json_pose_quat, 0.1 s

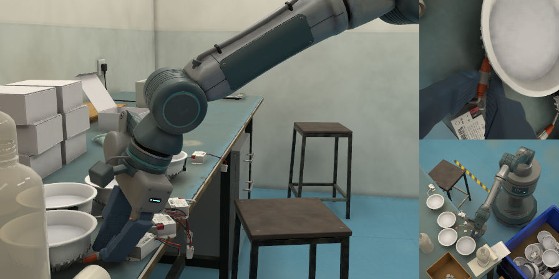R 730 -352 19, 30 -31 -90, -6 -95 30, 15. Camera 967 272 325, -55 -81 -21, -83 56 1
{"arm": {"position": [0.730, -0.352, 0.019], "rotation": [0.158, 0.975, -0.008, 0.155], "gripper": 0.015}}

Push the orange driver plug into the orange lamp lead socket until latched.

{"arm": {"position": [0.728, -0.352, 0.019], "gripper": 0.014}}
